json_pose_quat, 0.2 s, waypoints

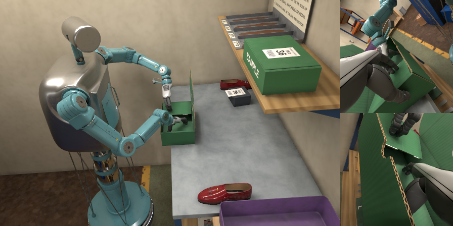R 446 83 847, 2 2 -100, 72 70 2, 96, tips 15 -37 106, 21 129 107, 4 130 108. L 417 228 933, 16 -13 -98, 2 99 -13, 63, tips 15 -8 124, 21 -86 125, 4 -85 125. Base. Camera 485 -1147 1901, -4 80 -60, 100 -1 -8
{"right": {"position": [0.446, 0.083, 0.847], "rotation": [0.005, 0.388, 0.921, 0.011], "gripper": 0.096, "thumb": [0.015, -0.037, 0.106], "index": [0.021, 0.129, 0.107], "middle": [0.004, 0.130, 0.108]}, "left": {"position": [0.417, 0.228, 0.933], "rotation": [0.082, 0.004, 0.994, -0.067], "gripper": 0.063, "thumb": [0.015, -0.008, 0.124], "index": [0.021, -0.086, 0.125], "middle": [0.004, -0.085, 0.125]}, "base": [0.000, 0.000, 0.000]}

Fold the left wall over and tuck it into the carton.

{"right": {"position": [0.444, 0.081, 0.838], "rotation": [0.001, 0.389, 0.921, 0.005], "thumb": [0.015, -0.032, 0.110], "middle": [0.005, 0.123, 0.112]}, "left": {"position": [0.423, 0.230, 0.921], "rotation": [0.050, -0.001, 0.998, -0.045], "gripper": 0.053, "thumb": [0.015, -0.012, 0.124], "index": [0.021, -0.081, 0.125], "middle": [0.004, -0.080, 0.125]}}
